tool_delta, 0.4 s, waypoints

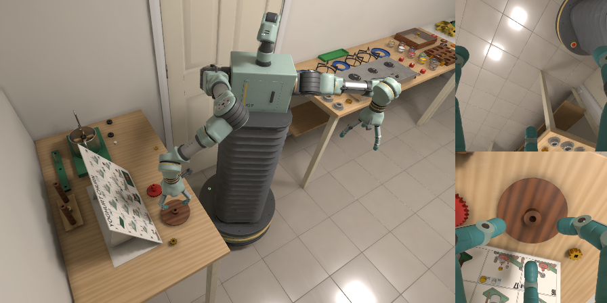R -145 1016 649, 0 100 0, 31 0 -95, 65, tips 0 -40 142, 35 20 142, -36 20 142. L 643 827 898, 0 100 -1, -100 0 -3, 142, tips 0 82 147, 71 -41 147, -71 -41 147. Base. Camera 1113, 5 73 68, 100 -7 0

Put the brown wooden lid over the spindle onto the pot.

R502505501500500500501t500499500i500500500m500500500 L500501500500499500500 B500500501
